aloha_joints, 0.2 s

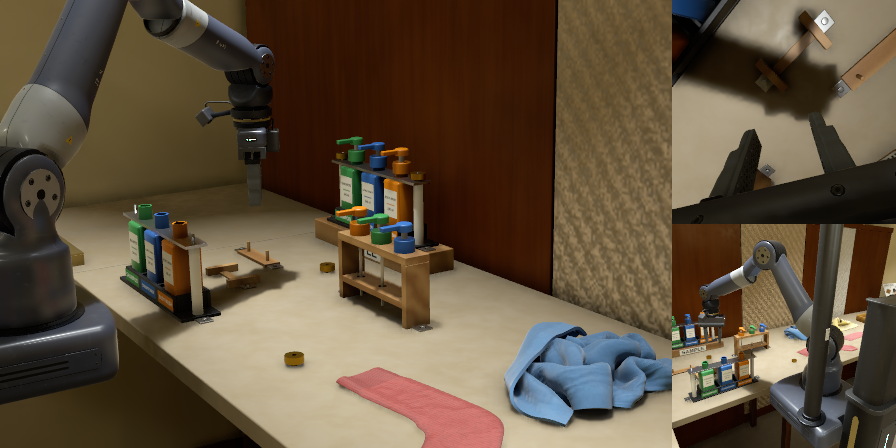R joints -28 45 70 0 65 55, 527 247 156, 0 0 -100, 46 89 0, 47. Torso joints 494. Base. Camera -243 -1394 549, 48 85 -24, 87 -50 -3
[-0.484, 0.780, 1.226, 0.003, 1.135, 0.965, 0.42, 0.494, 0.000, 0.000, 0.000]

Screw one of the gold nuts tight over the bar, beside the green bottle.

[-0.444, 0.895, 1.068, 0.002, 1.181, 0.645, 0.42, 0.494, 0.000, 0.000, 0.000]
